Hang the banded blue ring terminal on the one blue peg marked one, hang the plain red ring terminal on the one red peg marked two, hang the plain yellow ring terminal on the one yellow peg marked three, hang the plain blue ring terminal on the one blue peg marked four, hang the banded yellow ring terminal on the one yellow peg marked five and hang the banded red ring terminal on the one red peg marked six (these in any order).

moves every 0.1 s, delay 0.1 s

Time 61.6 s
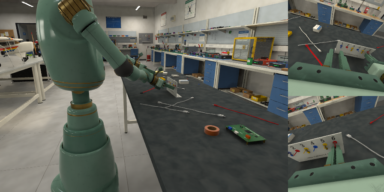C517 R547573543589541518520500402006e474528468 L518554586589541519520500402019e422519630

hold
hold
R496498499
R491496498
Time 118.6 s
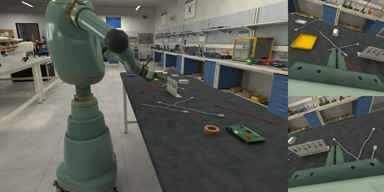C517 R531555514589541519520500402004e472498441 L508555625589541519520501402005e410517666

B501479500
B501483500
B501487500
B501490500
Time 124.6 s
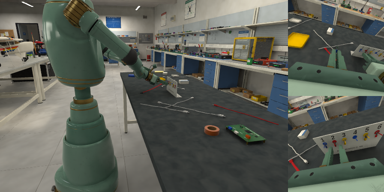C517 R539572574590540519521500402019e478518500 L511555614589541519521501402005e412517655

R474487488e502505479 L501500496
R472482475 L503502489
R478482461 L506506476
R492485450 L509510462
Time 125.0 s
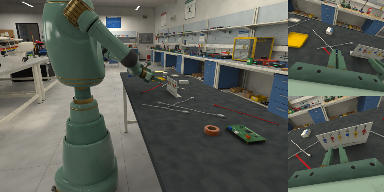C517 R528566567589541519521500402019e479520490 L512556611589541519521501402005e413518653

R504488445 L512512453
R508489444e506487447 L514513448
R508489444e504483448 L514513446
R508490444e501481449 L513513446
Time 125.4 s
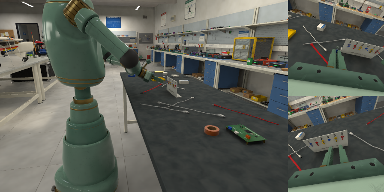C517 R529561544589541519521500402019e481518467 L518561591589541519521501402005e421528639

R508490443e497479450 L513513447
R508489443e494476450 L514514446499501500500
R507490446e492476455 L515513450
R506492453e491478462 L516512457
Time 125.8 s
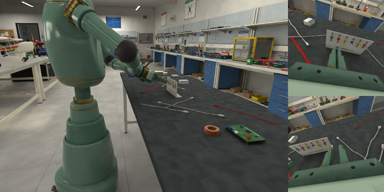C517 R532557521589541519521500402019e480509446 L524567569589541519520500402005e430535619

R505493463 L519511467
R503495476 L524509480
R502497487 L525507491
R501499495499501500500 L522506499
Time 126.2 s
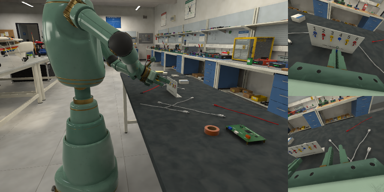C517 R534555507589541519521500402019e477501433 L533571557589541519520500402005e438534603

L516504503
L511501503
L506501503
hold
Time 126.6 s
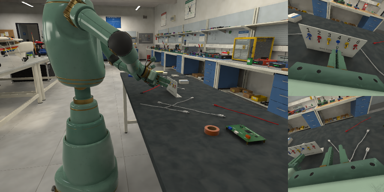C517 R534555507589541518520500402019e476500432 L539572557589541518520500402005e443531600

hold
hold
L499499500500500499500
hold
hold
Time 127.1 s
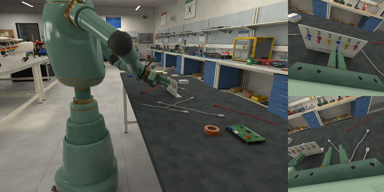C517 R534555507589541518520500402019e476501432 L539572557589541518520500402005e443531600

hold
L502500500
L503499500
L503499499
L502499500
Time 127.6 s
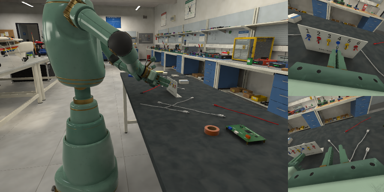C517 R534555507589541518520500402019e476501432 L540572557590540518520500402005e444531600

L503500500
L505501501
L506501501
L507500501
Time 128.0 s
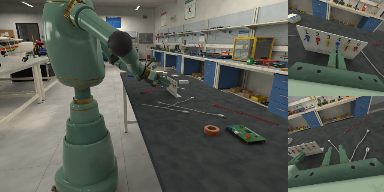C517 R534555507589541518520500402019e476501432 L542573557590541518520500402005e445530599

L507500502
L506500501
hold
hold
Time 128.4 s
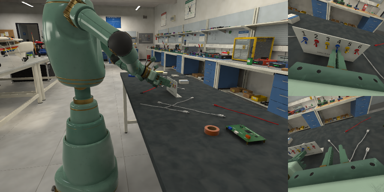C517 R534555507589541518520500402019e476501432 L545573558590541518520500402005e446529598

hold
L500500501500500500514
hold
hold
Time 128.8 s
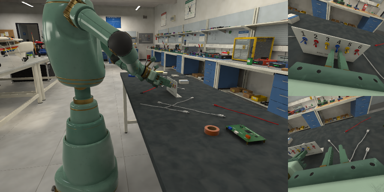C517 R534555507589541518520500402019e476501432 L545573558590541518520500402019e447529598

hold
L496498499
L492496498
L485493497
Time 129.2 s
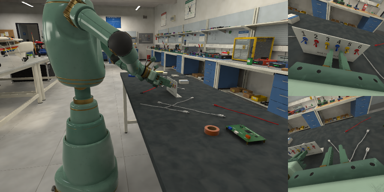C517 R534555507589541518520500402019e476501432 L544573558590541518520500402019e446529598

L479491496
L469486494
L458481492e476513513
L454478491
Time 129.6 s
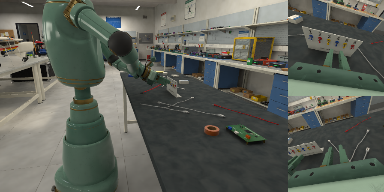C517 R534555507589541518520500402019e476501432 L534568556590541518519500402019e441533601

L456479492
L466484494
L478490496
L488494498
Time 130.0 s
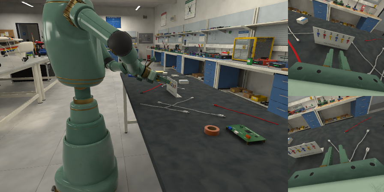C517 R534555507589541518520500402019e476500432 L517560553590541517519500402019e430538605

L495497499
hold
hold
hold
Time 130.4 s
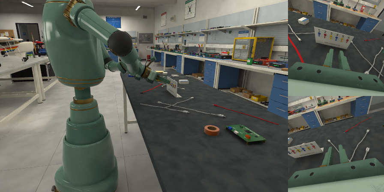C517 R534555507589541518520500402019e476500432 L515559552590541518520500402019e428539605

L499500500
hold
hold
hold
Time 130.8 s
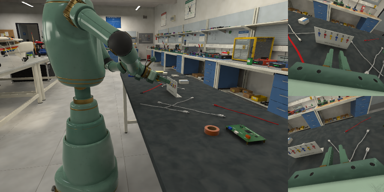C517 R534555507589541518520500402019e476500432 L515560552590541518520500402019e428539605

hold
hold
hold
hold
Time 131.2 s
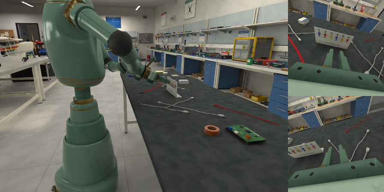C517 R534555507589541518520500402019e476500432 L515560552590541518520500402019e428539605

done
